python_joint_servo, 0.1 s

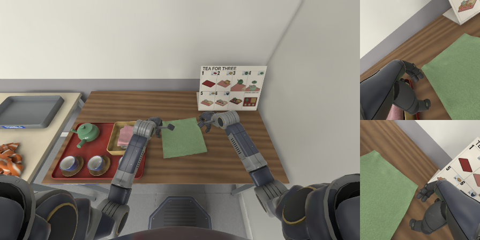R joints 45 25 -64 87 22 -60 6, 530 -141 109, -2 5 -100, 96 27 0, 49, tips 15 15 124, 24 79 125, 6 79 125, -10 40 66, -21 39 59. L joints 8 8 -24 95 -6 -65 21, 495 115 111, 1 -6 -100, -100 -4 0, 50, tips 15 -14 125, 24 -79 125, 7 -79 125, -10 -40 66, -21 -39 59. Torso joints 715. Base. Head 0 54. Camera 106 -1 766, 58 0 -81, 0 -100 0
right.servo_j([0.782, 0.436, -1.125, 1.510, 0.384, -1.051, 0.105])
right.gripper.move(0.049)
right.move_thumb(0.015, 0.015, 0.124)
right.move_index(0.024, 0.079, 0.125)
right.move_middle(0.006, 0.079, 0.125)
right.move_ring(-0.010, 0.040, 0.066)
right.move_little(-0.021, 0.039, 0.059)
left.servo_j([0.143, 0.132, -0.419, 1.657, -0.102, -1.141, 0.359])
left.gripper.move(0.050)
left.move_thumb(0.015, -0.014, 0.125)
left.move_index(0.024, -0.079, 0.125)
left.move_middle(0.007, -0.079, 0.125)
left.move_ring(-0.010, -0.040, 0.066)
left.move_little(-0.021, -0.039, 0.059)
torso.move(0.715)
base.move(0.000, 0.000, 0.000)
head.move(-0.002, 0.951)

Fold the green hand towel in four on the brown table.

right.servo_j([0.755, 0.428, -1.122, 1.453, 0.380, -0.995, 0.110])
right.move_thumb(0.015, 0.014, 0.124)
right.move_ring(-0.010, 0.041, 0.066)
left.servo_j([0.127, 0.134, -0.428, 1.599, -0.121, -1.086, 0.393])
